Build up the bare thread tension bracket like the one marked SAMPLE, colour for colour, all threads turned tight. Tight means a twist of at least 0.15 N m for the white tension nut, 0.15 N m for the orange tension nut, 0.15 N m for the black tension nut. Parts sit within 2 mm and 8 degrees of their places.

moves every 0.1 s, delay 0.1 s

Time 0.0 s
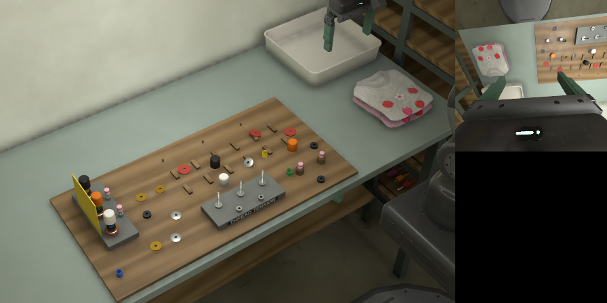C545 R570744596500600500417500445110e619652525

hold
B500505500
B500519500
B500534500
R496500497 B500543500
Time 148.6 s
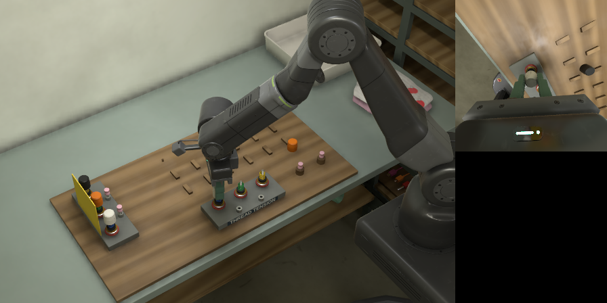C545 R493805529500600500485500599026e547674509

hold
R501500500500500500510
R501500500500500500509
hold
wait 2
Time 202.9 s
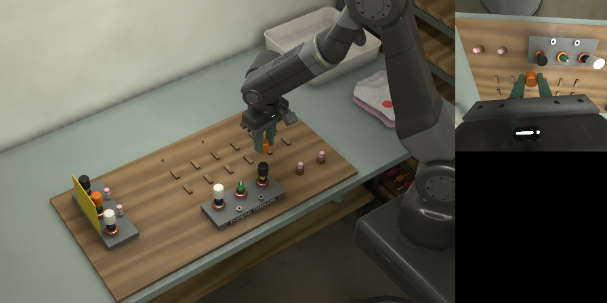C545 R517795552500600500430500428026e564664518

R475507466500483500500
R482513475499487501500
R490515486499493501500
R496514494500497500500
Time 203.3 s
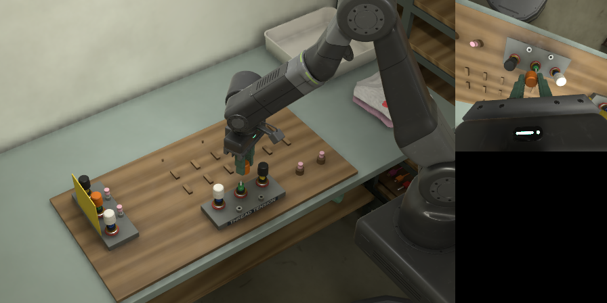C545 R506799538500600500449500414026e557667513

R500509498
R501504500
hold
hold
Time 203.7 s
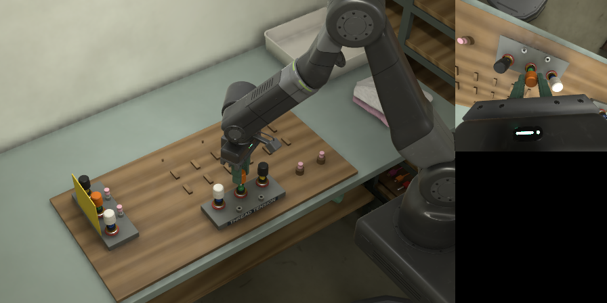C545 R506802538500600500450500414026e555669513

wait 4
R501499501
hold
hold
hold
R502501500
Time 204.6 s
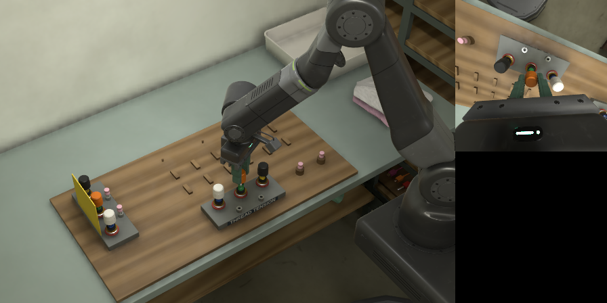C545 R506802538500600500450500414026e555669514

R503503499
R502504499
R501504500
R501503501
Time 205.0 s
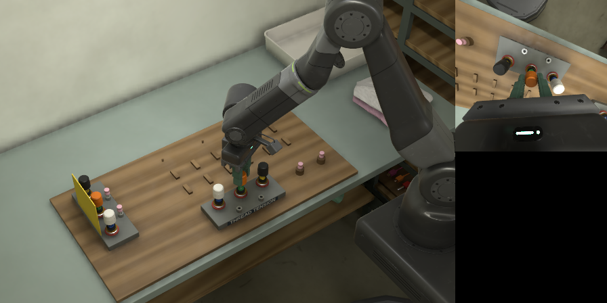C545 R506804538500600500450501414026e554669514

R501502500500503501490
R501501500500520501500
R501501500500539500500
R501501500499547500500
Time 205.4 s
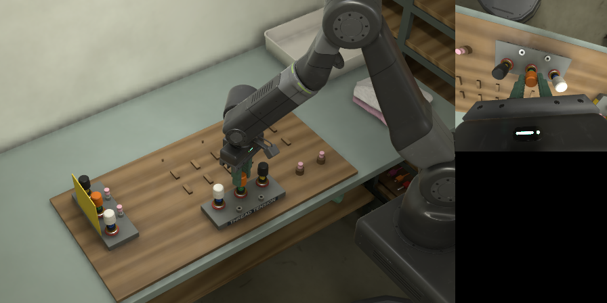C545 R506804538500600500421500439026e554670514

R501501500500548500500
R501501500500549500500
R501500500500549500500
R501500500500549500500
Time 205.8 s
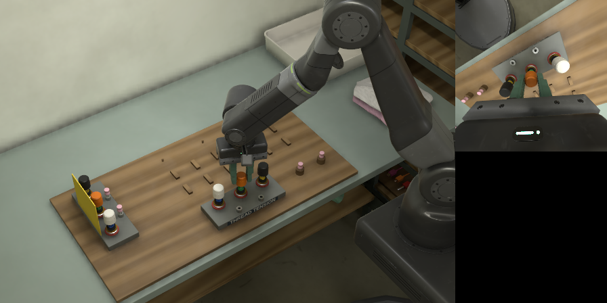C545 R506804538500600500400500499026e553670514

R501500500500548501500
R501500500500548500500
R501500500500548500500
R501500500500548501500
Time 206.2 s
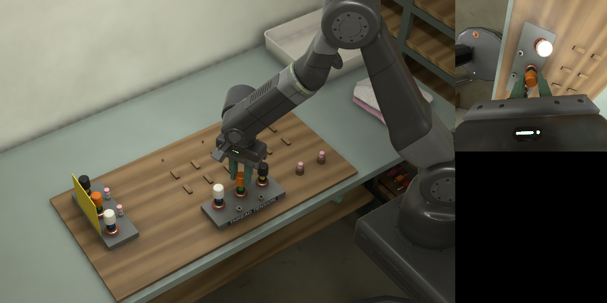C545 R506804538500600500425500566026e553670514

R501500501500548500500
R501500501500549500500
R501500501500545500500
R501500500500528500500
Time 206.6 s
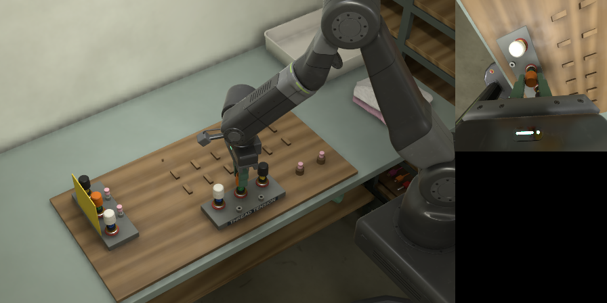C545 R506804538500600500486500599026e553670514

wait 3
R501500500500500500510
R501500500500500500508
hold
hold
